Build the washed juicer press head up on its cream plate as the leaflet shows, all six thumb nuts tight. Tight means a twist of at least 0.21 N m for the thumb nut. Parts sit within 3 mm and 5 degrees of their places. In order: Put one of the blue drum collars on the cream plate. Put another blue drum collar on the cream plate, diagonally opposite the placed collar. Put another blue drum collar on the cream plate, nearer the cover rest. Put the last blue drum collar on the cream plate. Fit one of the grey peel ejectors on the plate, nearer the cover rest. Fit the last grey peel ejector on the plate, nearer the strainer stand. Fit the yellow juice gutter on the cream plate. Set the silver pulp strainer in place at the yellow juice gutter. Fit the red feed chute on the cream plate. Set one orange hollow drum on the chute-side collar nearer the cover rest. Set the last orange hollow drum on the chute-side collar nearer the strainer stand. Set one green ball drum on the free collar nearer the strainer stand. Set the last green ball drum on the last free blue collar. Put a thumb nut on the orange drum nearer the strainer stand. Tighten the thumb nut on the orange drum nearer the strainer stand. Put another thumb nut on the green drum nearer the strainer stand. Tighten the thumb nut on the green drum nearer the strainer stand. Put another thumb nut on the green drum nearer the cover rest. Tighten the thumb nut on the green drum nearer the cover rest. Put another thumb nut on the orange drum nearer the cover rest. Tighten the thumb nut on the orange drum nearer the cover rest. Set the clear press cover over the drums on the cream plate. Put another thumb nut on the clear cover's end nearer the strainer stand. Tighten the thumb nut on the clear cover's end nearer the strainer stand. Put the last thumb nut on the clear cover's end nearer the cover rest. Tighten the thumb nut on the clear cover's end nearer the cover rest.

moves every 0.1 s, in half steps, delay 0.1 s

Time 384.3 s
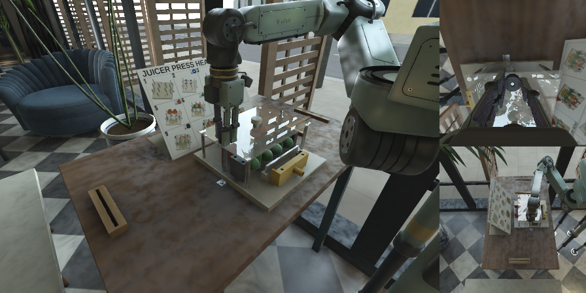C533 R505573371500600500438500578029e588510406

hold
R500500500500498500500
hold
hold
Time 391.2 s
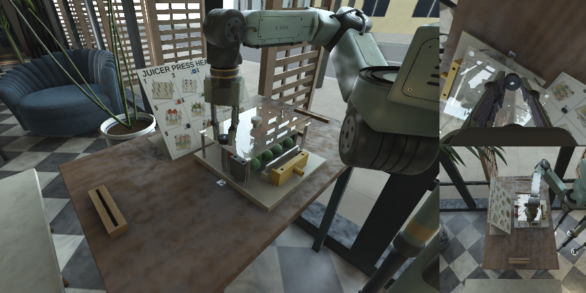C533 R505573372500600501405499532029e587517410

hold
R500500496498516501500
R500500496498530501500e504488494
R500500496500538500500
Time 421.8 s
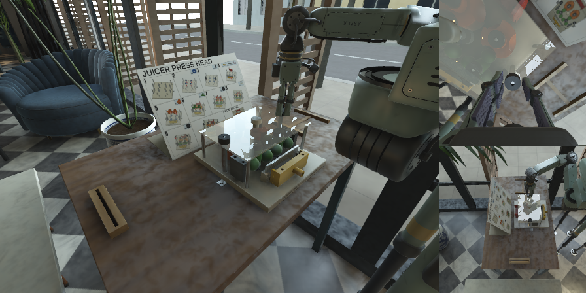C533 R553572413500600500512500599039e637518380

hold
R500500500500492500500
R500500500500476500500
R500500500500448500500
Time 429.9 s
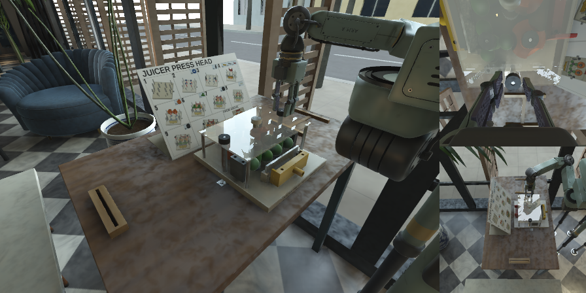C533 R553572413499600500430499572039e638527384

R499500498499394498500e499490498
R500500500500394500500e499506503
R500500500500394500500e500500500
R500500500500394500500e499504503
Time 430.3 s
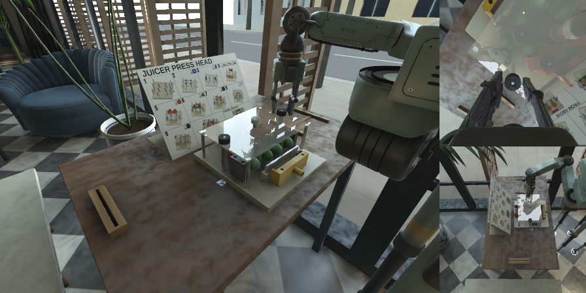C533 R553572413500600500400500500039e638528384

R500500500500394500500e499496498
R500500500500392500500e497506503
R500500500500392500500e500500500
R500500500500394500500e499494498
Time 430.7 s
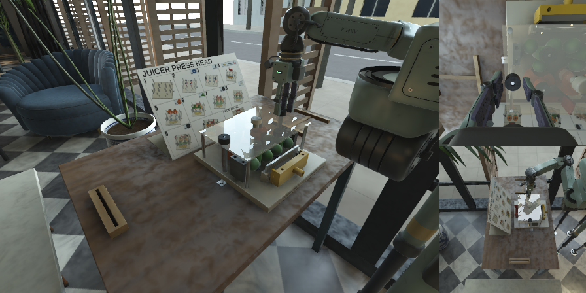C533 R553572413500600500431500428039e637528385

R502500499500396500500e500492496
R500500500500396500500e498500501
R500500500500396500500e498500501
R500500500500394500500e498500501
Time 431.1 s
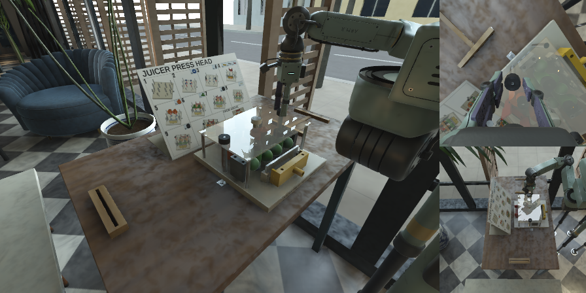C533 R553572413500600500502500400039e638527384

R500500500500394500500e500500500
R500500500500394500500e497504503
R500500500500396500500e498500501
R500500500500392500500e500490496
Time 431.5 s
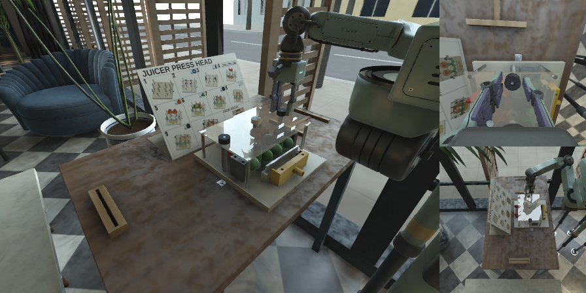C533 R553572413500600500573500431039e638528384

R500500500500408500500e497494499
R500502500500434500500
R500502500500462500500
hold
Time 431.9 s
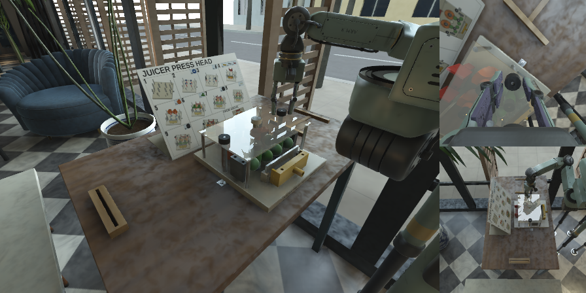C533 R553572413500600500599500484039e638528385

hold
hold
R500500500500500500481
hold
hold
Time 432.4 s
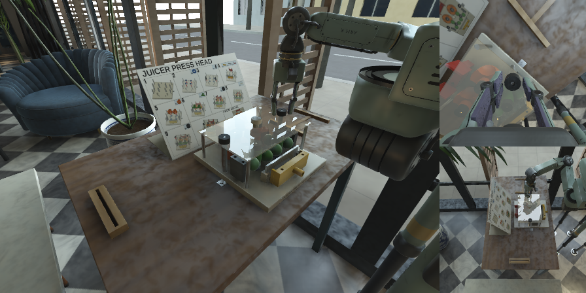C533 R553572413500600500599500487038e637529385

hold
hold
hold
hold
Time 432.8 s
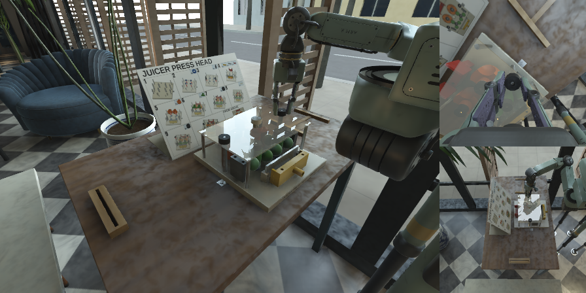C533 R553572413500600500599500487029e637529385

hold
R500500500500508500500
R500500500500524500500
R500500500500550500500
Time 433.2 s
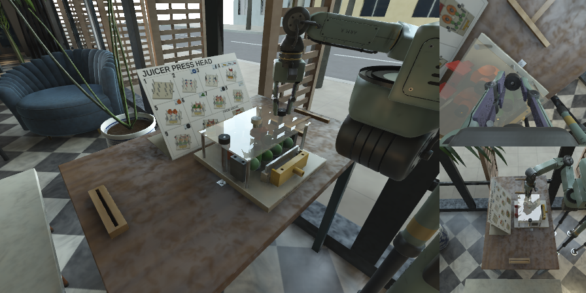C533 R553572413500600500599500485029e638529385

R500500500500578500500e502458479
R500500500500594500500
R501500502500598500500
R501500502500598500500e497486495
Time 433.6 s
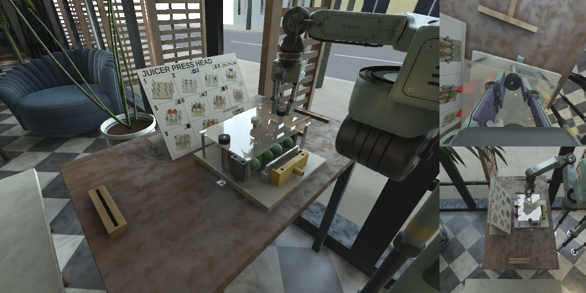C533 R553572413500600500578500437029e637521381

R501500502500600500500e498492496
R500500500500602500500e500500500
R502500499499600498500e499504503
R502500499499600498500e499502503
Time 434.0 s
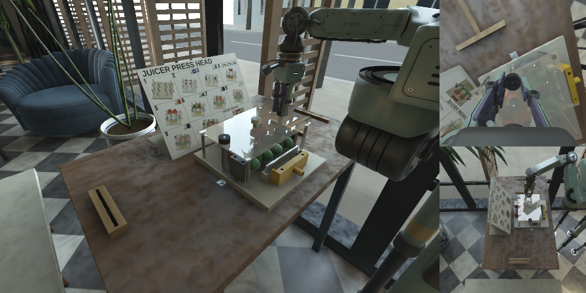C533 R553572413500600500514500401029e637518380

R502500499500600500500e498500501
R502500499500600500500e500500500
R502500499499600498500e499494498
R502500499499602498500e499494498
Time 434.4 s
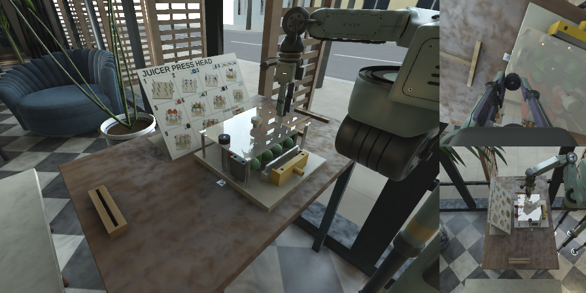C533 R553572413499600500443500418029e637519380

R502500499500600500500e502510504
R502500499500602500500e500500500
R501500497500600500500e500500500
R501500497500602500500e498492496
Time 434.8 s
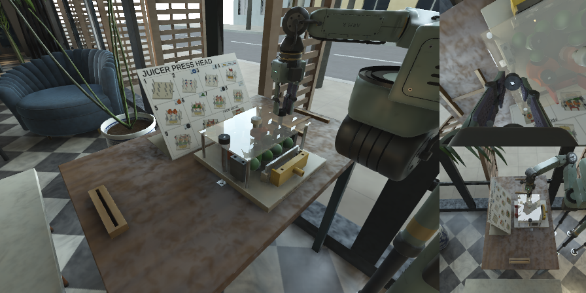C533 R553573413500600500402500480029e637518380

R501500497498600501500e498502501
R501500497498600501500e501498497
R498500496498602501500e499504503
R498500496498590501500e498498501
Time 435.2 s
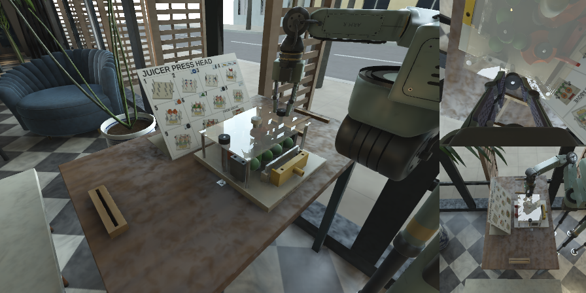C533 R553573413500600501414499552029e637518380

R498500496498566501500
R499500498500540500500
R502500499500518500500
hold
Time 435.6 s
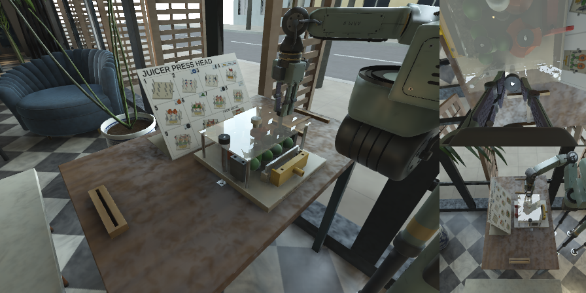C533 R553573413500600501448499586030e637516379

hold
R501500497499518498500e501512506
R502500499499534498500e500522513
R501500497498538501500
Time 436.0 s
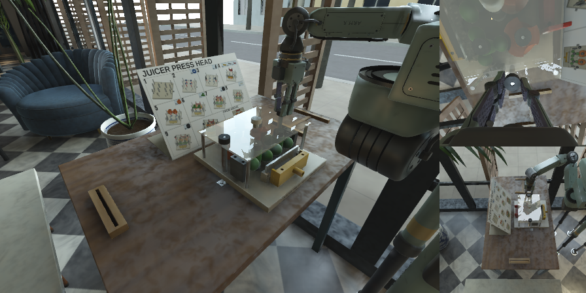C533 R553573413500600501454499589029e637517379

R499500498498536501500
R499500498500522500500
hold
hold
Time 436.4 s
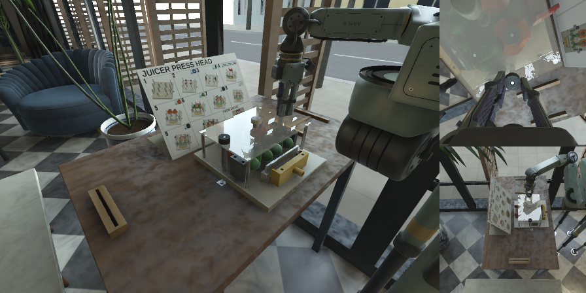C533 R554573413500600501476500597029e637517379

R497500499498502501515
hold
hold
hold
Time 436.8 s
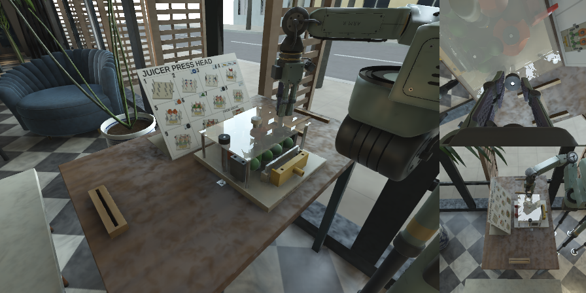C533 R553573413500600500477500597036e637517379

hold
hold
R500498500500498500516
R500488500500494500500
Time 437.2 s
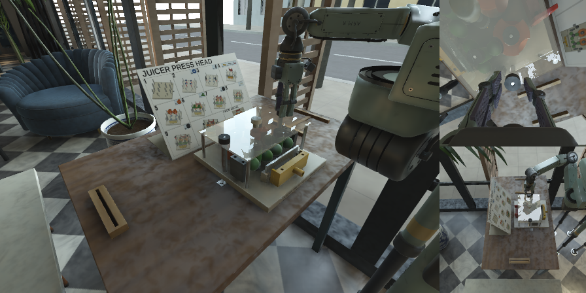C533 R553573413500600500477500597044e637517379

R499474498500488500500
R498452496500476500500
R497430497500466500500
R491414491500458500500e484488509
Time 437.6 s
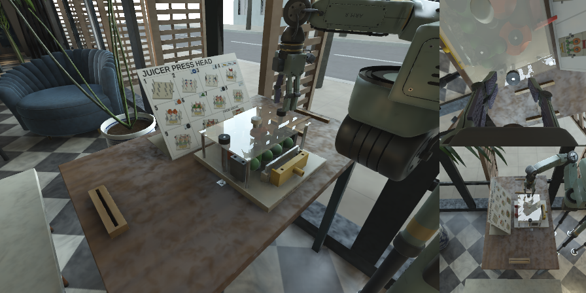C533 R553565413500600500464500593060e637516379

R486408484500454500500e480490518
R482414480500456500500e475496527
R481426478500462500500e472494526
R485450481499474498500e477498522
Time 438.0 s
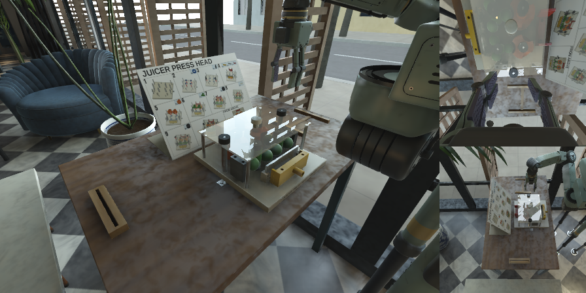C533 R550546409499600500437499577060e633513382

R490470487499484498500e481504520
R495488494e491506513
hold
R500500500500500500500
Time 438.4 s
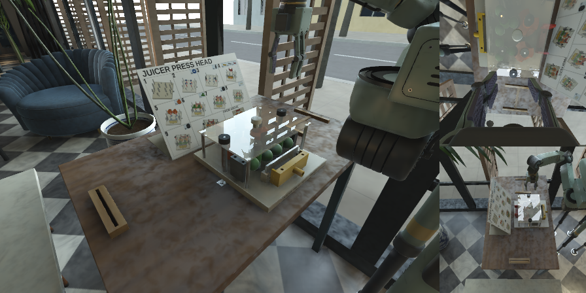C533 R548540407500600500429500570060e629514386

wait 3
R500502500
R500504500
hold
hold
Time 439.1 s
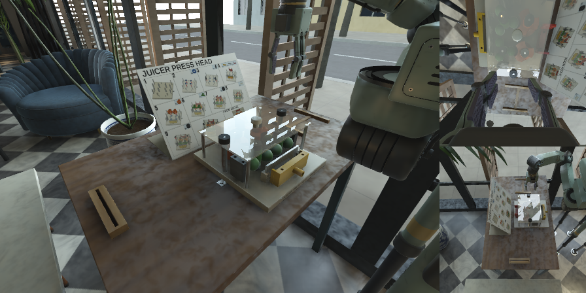C533 R548540407500600500429500570060e629514386

hold
hold
hold
hold
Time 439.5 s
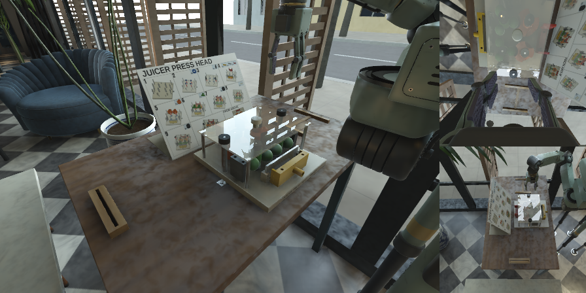C533 R548541407500600500429500570060e629514386

hold
hold
hold
hold
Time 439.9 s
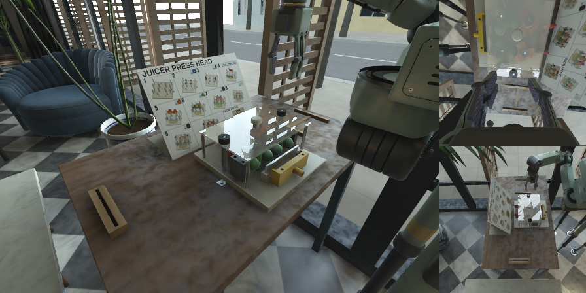C533 R548541407500600500429500570060e629514386

done
